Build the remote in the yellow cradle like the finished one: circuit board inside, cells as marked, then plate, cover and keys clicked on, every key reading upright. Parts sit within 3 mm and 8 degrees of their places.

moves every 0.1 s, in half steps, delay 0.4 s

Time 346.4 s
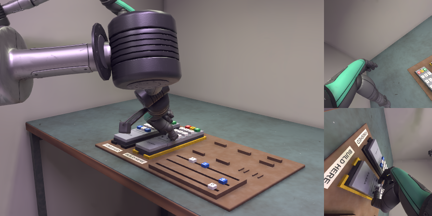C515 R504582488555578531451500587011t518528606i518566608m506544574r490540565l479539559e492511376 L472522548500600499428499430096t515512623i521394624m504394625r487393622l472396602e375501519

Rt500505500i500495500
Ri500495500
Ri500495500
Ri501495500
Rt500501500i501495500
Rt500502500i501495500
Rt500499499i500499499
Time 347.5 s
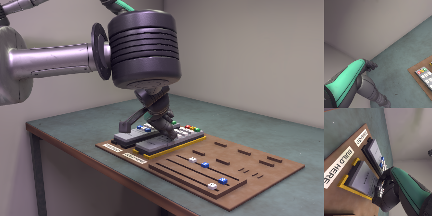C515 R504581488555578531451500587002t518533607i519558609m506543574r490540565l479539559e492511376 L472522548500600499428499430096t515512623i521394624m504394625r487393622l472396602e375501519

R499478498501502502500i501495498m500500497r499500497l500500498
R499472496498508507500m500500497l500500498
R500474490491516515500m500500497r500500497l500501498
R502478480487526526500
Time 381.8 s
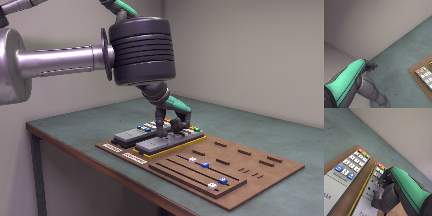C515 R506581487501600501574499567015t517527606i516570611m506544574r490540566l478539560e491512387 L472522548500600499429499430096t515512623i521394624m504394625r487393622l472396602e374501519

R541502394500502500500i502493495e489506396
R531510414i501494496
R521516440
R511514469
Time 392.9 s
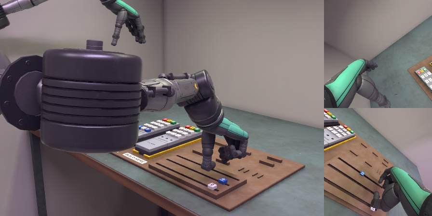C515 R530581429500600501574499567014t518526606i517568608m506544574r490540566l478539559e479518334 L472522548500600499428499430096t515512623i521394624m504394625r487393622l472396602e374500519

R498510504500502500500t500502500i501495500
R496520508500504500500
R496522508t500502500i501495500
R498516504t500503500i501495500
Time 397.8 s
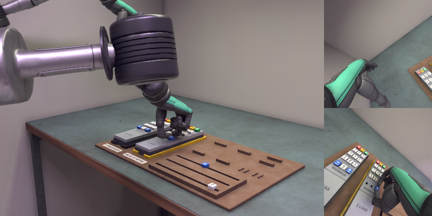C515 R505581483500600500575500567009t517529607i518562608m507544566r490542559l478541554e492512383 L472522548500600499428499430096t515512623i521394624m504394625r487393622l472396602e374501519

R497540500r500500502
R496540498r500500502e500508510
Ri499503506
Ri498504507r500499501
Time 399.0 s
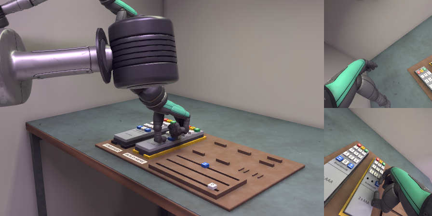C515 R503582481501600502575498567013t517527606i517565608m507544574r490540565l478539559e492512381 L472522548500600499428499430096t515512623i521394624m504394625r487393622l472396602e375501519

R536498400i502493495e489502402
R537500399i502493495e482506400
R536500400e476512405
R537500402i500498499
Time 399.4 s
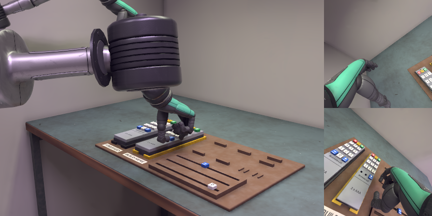C515 R508580469501600500575499567018t517526606i516575613m507544574r490540566l479539559e492512368 L472522548500600499428499430096t515512623i521394624m504394625r487393622l472396602e375501519

R537500402
R536500400
R536500400
R535500406
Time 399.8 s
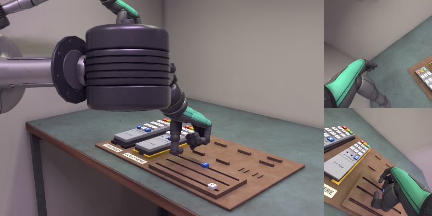C515 R515580448500600500575499567015t517526606i517568608m507544574r490540566l479539560e487514348 L472522548500600499428499430096t515512623i521394624m504394625r487393622l472396602e374500519

R529508426
R519516450
R509514475
R503506490
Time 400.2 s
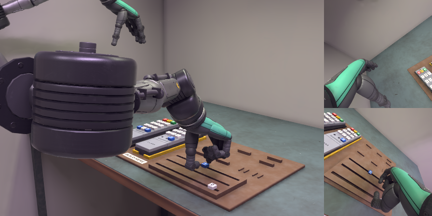C515 R522580427500600501574499567014t517527606i517567608m507544574r490540566l479539560e477519331 L472522548500600499428499430096t515512623i521394624m504394625r487393622l472396602e374500519

hold
hold
R497510505500498500500t500504500i500495500
R496520508
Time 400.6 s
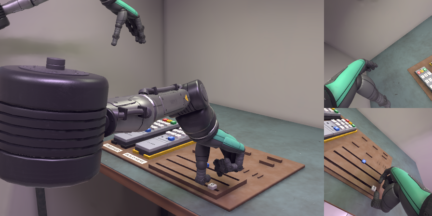C515 R525582420500600500574500567014t517527606i517567608m507544574r490540566l479539560e473520327 L472522548500600499428499430096t515512623i521394624m504394625r487393622l472396602e374500519

R497522505
R498516501t500502500i501495500
R500508500t500502500i501495500
R500502500t500502500i501495500
Rt500503500i500495500
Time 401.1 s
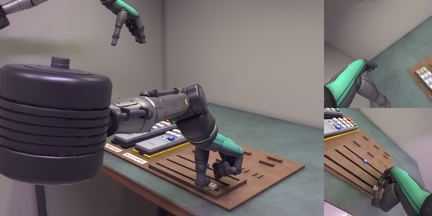C515 R524586422500600500574500568009t517530606i518563608m507544574r490540566l479539560e474520328 L472522548500600499428499430096t515512623i521394624m504394625r487393622l472396602e374500519

Rt500503500i500495500
Rt500503500i499500500
Rt501501498i501498498r500500499l500500499
R499500498t501503498i501496497m500500497r500500497l500500498
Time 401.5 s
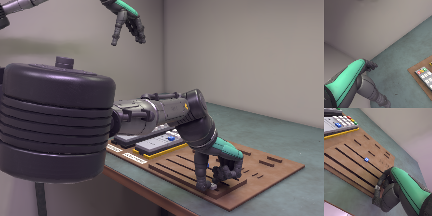C515 R524587422500600500574500567003t517533606i519558608m507544574r490540566l479539560e474520328 L472522548500600499428499430096t515512623i521394624m504394625r487393622l472396602e374500519

R500488500l500500497
R498474501i501495498m500500497r500500497
R494460512m500500497r500500497l501500497
R490456526t500504498m500500497
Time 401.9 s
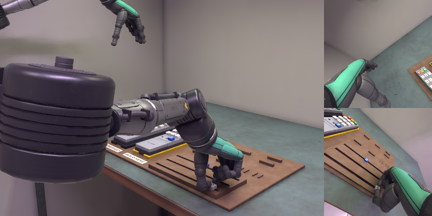C515 R524587421500600500574500567003t518533606i519558608m507544573r490540565l479539559e474520328 L472522548500600499428499430096t515512623i521394624m504394625r487393622l472396602e374500519

R479466560m500500497r500500497l501501498
R468482592
R463494611m500500497r499501497l500501498e557468588
R461498612
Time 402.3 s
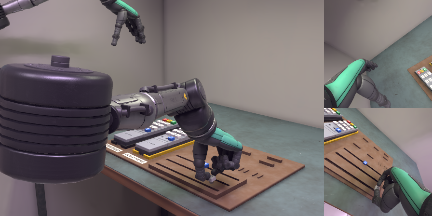C515 R523580424500600500574500567003t518533607i519557608m507544569r491540562l479539556e475520328 L472522548500600499428499430096t515512623i521394624m504394625r487393622l472396602e374500519

R461498612
R458500612m500501499r500501499l500501499
R460500611500502500500
R460500611e518484616
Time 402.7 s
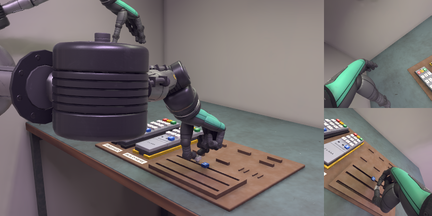C515 R517577445500600500574500567003t518533607i519557608m507544566r490541559l479540553e485514345 L472522548500600499429499430096t515512623i521394624m504394625r487393622l472396602e375501519

R460500611e508484613
R462500607
R467506584
R477512559
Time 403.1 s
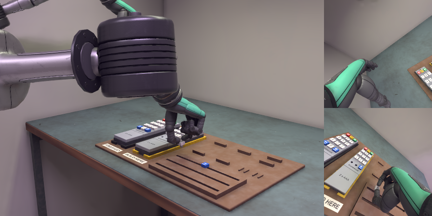C515 R509578468500600499575500567003t518533607i519557608m507545565r490541558l479541553e491510368 L472522548500600499428499430096t515512623i521394624m504394625r487393622l472396602e375501519

R490510529
hold
R502500499
hold
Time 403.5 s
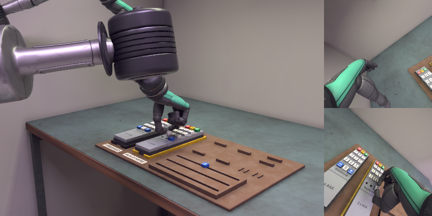C515 R503579486500600499575500567003t518533607i519557608m507545565r490542558l479541553e491510387 L472522548500600499428499430096t515512623i521394624m504394625r487393622l472396602e374500519

R500500500501500502500
R502500499507500505500
R502498499509500508500
R502498496511500511500
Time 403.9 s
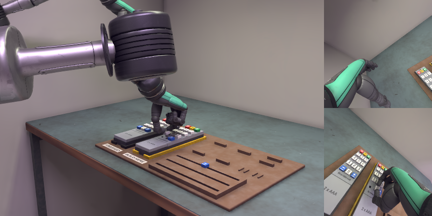C515 R502579487500600500575500567003t518533607i519557608m507545565r490542558l479541553e491511388 L472522548500600499428499430096t515512623i521394624m504394625r487393622l472396602e374500519

R502498499511500511500
R502500499508500507500
hold
hold
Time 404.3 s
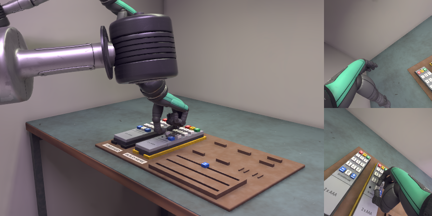C515 R502579488495600505575500567003t518533607i519557608m507545565r490542558l479541553e491512385 L472522548500600499428499430096t515512623i521394624m504394625r487393622l472396602e374500519

hold
R500502500
R500504500
R499506498
R499506498
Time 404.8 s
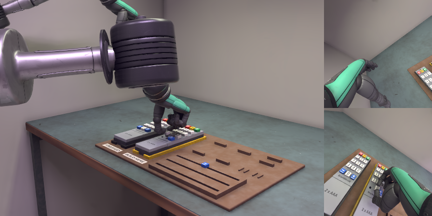C515 R502580488492599509574500567003t518533607i519557608m507545565r490542558l479541553e492513383 L472522548500600499428499430096t515512623i521394624m504394625r487393622l472396602e374500519

R500504500
hold
hold
R500502500t499503498i500497499r500501499
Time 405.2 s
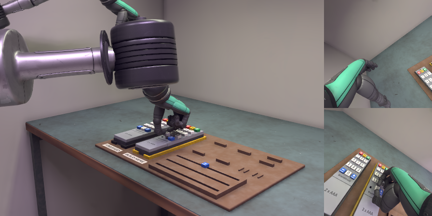C515 R502581487492599509574500567003t518533607i519557608m507545565r490542558l479541553e492513383 L472522548500600499428499430096t515512623i521394624m504394625r487393622l472396602e374500519

R500506500t500501499i500499499r500500499
Rt500499500i500501500r500499500
Rt500498500r500500501
R497496500496500495500t500497500i500502500e499490508
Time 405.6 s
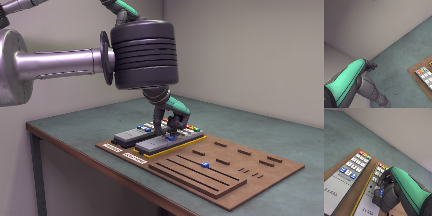C515 R502581488492599509574500567003t518533607i519557608m507545565r490542558l479541553e492514383 L472522548500600499428499430096t515512623i521394624m504394625r487393622l472396602e374500519

R495494497491500492500t500496500i499506500m500499502r500500502l500499502e497484512
R490494487489500489500t500499500m500499505r500499504
R485500478489500489500m500499507r500499505l501498503
R488514482492500493500r500499504l501498503
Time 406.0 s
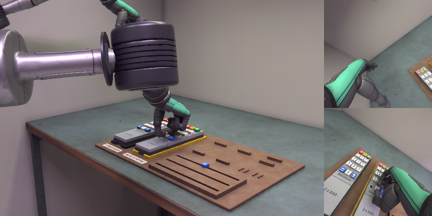C515 R503582487493599508575500567005t518531607i519558608m507545565r490542558l479541552e492513384 L472522548500600499428499430096t515512623i521394624m504394625r487393622l472396602e374501519

R497524492m499500504r500500504
R499534498r500500502l500500502
R499542498m500500502r500500502
R498540497m500500501l500500501
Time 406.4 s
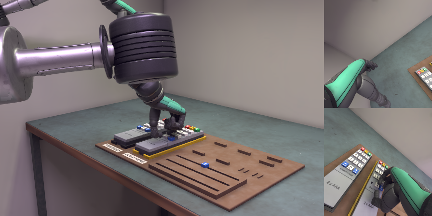C515 R501582484500600501575499567009t518530607i518563608m507544571r490540563l479539556e491511385 L472522548500600499428499430096t515512623i521394624m504394625r487393622l472396602e374500519

Ri499504506l500500501
Ri498505508
Rl500501501
R495532494t499496500i497511509
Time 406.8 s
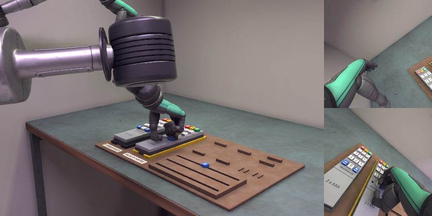C515 R501584485502600503575497566007t518530607i519561603m506544573r490540566l479539558e491513385 L472522547500600499428499430096t515512623i521394624m504394625r487393622l472396602e375500519

R495512494i497512509
R498490491i497514510m500500501l500500501e499482498
R511484481494500502500i497513508e500482484
R527484463i497512506
R541492439i499504501
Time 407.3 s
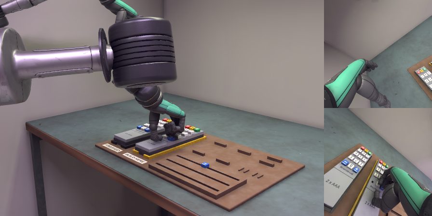C515 R500583484501600503575497567011t517528607i518563605m506544574r490540566l479539559e492513385 L472522548500600499428499430096t515512623i521394624m504394625r487393622l472396602e374501519

R554492419i501494496
R560498409i502492495e496506411
R562500408i501493496e491506411
R560500409i501497498e485506417
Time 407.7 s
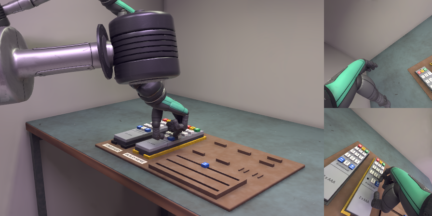C515 R505580477500600500575499567018t517526607i515576613m506544574r490540566l479539560e492511377 L472522548500600499428499430096t515512623i521394624m504394625r487393622l472396602e374501519

R559502413500502500500
R547508430
R530516451
R516512475
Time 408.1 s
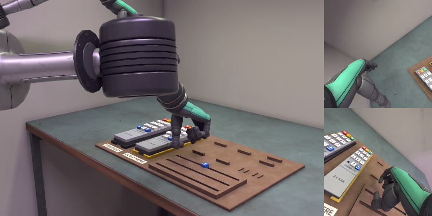C515 R517580458500600500575500567014t517526607i517568608m506543574r490540566l479539560e490512359 L472522548500600499428499430096t515512623i521394624m504394625r487393622l472396602e375501519

hold
hold
hold
R498510504t501501500i500497500
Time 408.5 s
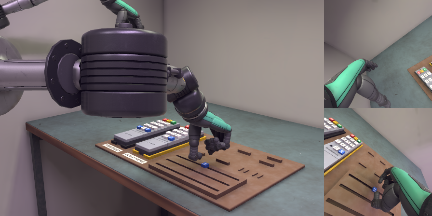C515 R524582447500600501575500566014t517526607i517568608m506544574r490540566l479539560e487514349 L472522548500600499428499430096t515512623i521394624m504394625r487393622l472396602e374501519

R496520508t501503500i501495500
R495522507t500504500i500495500
R497516502t500504500i500495500
R500510500500498500500i500495500
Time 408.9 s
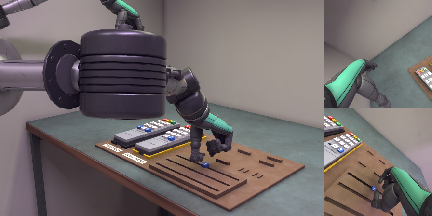C515 R524583447500600500575500566014t517527607i517567608m506544574r490540566l479539560e487515350 L472522548500600499428499430096t515512623i521394624m504394625r487393622l472396602e374500519

Rt500502500i501495500
R500498500500500500500t500502500i501495500
Rt500503500i501495500
Rt500503500i500499500
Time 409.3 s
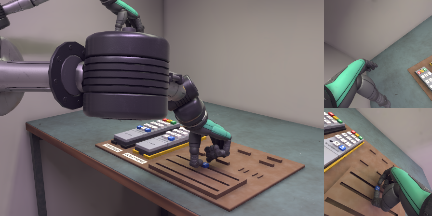C515 R524587448500600500575500566006t517531607i518561608m506543574r490540566l479539560e488515351 L472522548500600499428499430096t515512623i521394624m504394625r487393622l472396602e374501519

Rt500500499i500498499
Rt501502498i501496497m500500498r500500498l500500498
R500488500t501503497i501495497m500500497r500500497l501500497
R500474500m500500497
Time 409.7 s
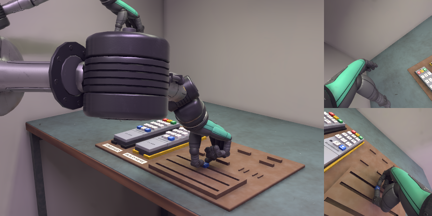C515 R524586448500600500575500566003t517533607i519557609m506543574r490540566l479539560e488515351 L472522548500600499428499430096t515512623i521394624m504394625r487393622l472396602e374501519

R495462507t500504498i500495498m500500497r500500497l501501497
R488460517m500500497r500500497
R472468545m500500497l500500498e510480535
R456482570m500500497r499500497l500500498e516478562
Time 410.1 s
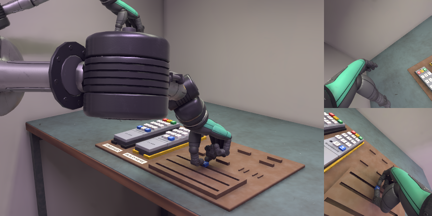C515 R524584448500600500575500566003t518533607i519557608m506544572r491540563l479539557e488515351 L472522548500600499428499430096t515512623i521394624m504394625r487393622l472396602e375501519

R447492588e518482580
R445498592m500500497r500501498l500501498e514486588
R447500591
R445498589
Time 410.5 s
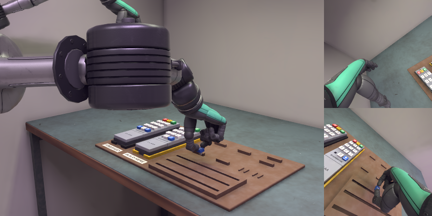C515 R519578457500600500575500566003t518533607i518557609m506544568r490540560l479540555e490512357 L472522548500600499428499430096t515512623i521394624m504394625r487393622l472396602e374500519

R444500587m500501499r499501499l500501499
R447500585500498500500e493496587
R460508565e491496569
R474514544
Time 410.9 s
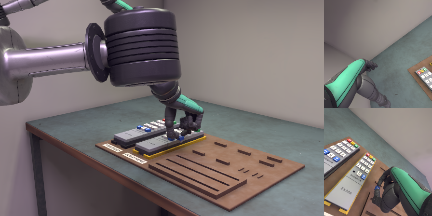C515 R508578476500600500575500566003t518533607i518557609m506544565r491541558l479541553e492510376 L472522548500600499428499430096t515512623i521394624m504394625r487393622l472396602e375500519

R488512520
hold
hold
R500498500
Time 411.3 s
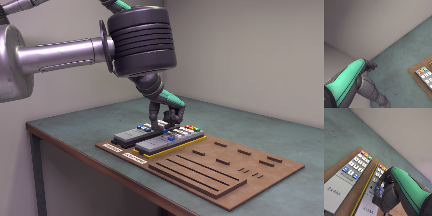C515 R500579490500600500574500567003t518533607i518557609m506545565r490541558l478542552e490509391 L472522548500600499428499430096t515512623i521394624m504394625r487393622l472396602e374500519

R500498500501500502500
R502498499513500510500
R503500498525502521500
R505500496530502528500
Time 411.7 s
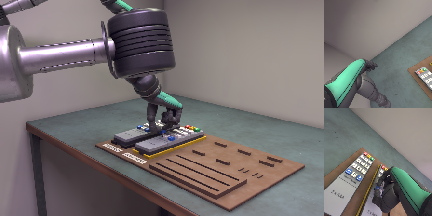C515 R499580491500600500574500567003t518533607i518557609m506545565r490541558l478542552e490510392 L472522548500600499428499430096t515512623i521394624m504394625r487393622l472396602e375501519

R505500496528500526500
R503500498519500518500
hold
hold
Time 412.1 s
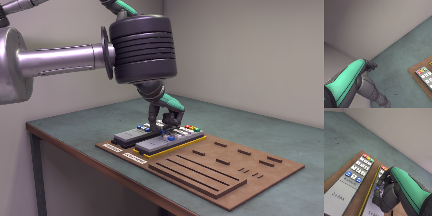C515 R499580491488598514575500566003t518533607i518557609m506545565r490541558l478542552e492513385 L472522548500600499428499430096t515512623i521394624m504394625r487393622l472396602e374501519

hold
R499502498
R497504500
R497508500
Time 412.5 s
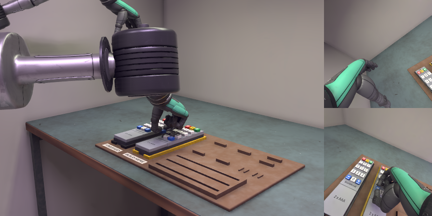C515 R499580491480596522575500566003t518533607i518557609m506545565r490541558l478542552e492516381 L472522548500600499428499430096t515512623i521394624m504394625r487393622l472396602e374501519

R500508500
hold
hold
hold
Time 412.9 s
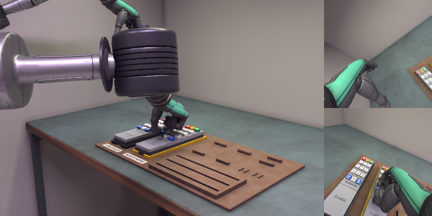C515 R499581491480596522575500566003t518533607i518557609m506545565r490541558l478542552e492516381 L472522548500600499428499430096t515512623i521394624m504394625r487393622l472396602e374501519

hold
R500504500t499503498r500501500
R500506500t500501499i501498499
R500504500500498500500t500499500i500501500r500499500
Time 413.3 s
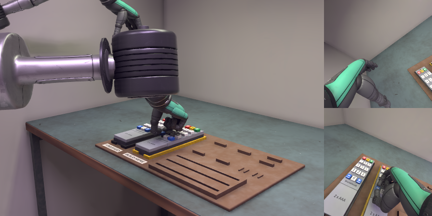C515 R499581491480596522575500566003t518533607i518557609m506545565r490541558l478542552e492516381 L472522548500600499428499430096t515512623i521394624m504394625r487393622l472396602e374501519

R500500500499498498500t500498500i500502500r500499500
R497496500489500489500t500497500i499503500
R493492498477500477500t500496500i499507500m500499502r500500502l500499502e494472535
R487492490470500472500t500498500m500499504r500500504l501498503
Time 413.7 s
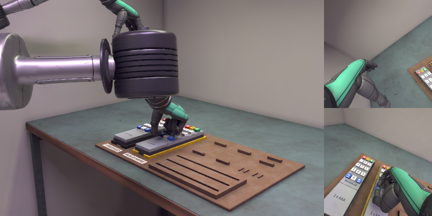C515 R499582491480596522574500567003t518533607i519557609m506545565r490542558l478542552e492517381 L472522548500600499428499430096t515512623i521394624m504394625r487393622l472396602e374501519

R485498481470500472500t500500499i500503499m500500506r500499504
R488514482481500482500m500500506r500498503l501498503
R495526491t500501500m500500505r500499503l500499503
R499534498l500500502
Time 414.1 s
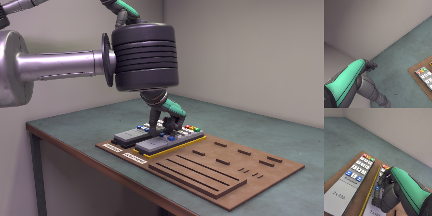C515 R499581490493599509574500567010t518529607i518563609m506544567r490541559l478540554e491512386 L472522548500600499428499430096t515512623i521394624m504394625r487393622l472396602e374500519

R499542498r500500502l500500502
R498540497i499502504r500500502
Ri499503507r500501501
Ri498504508r500501501
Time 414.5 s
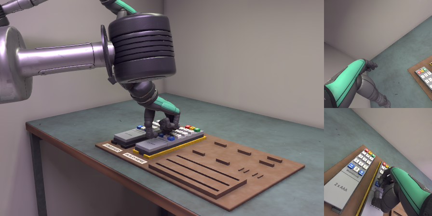C515 R498583488501600501574498567008t518530607i518562604m506544573r490540563l478539557e491512389 L472522548500600499428499430096t515512623i521394624m504394625r487393622l472396602e374500519

R493536495i498505509
R493532495t500496500i497511510l500500501
R493504495t499490500i496519510m500500501e500492503
R495476494t497486501i495528508r500500501e499478498
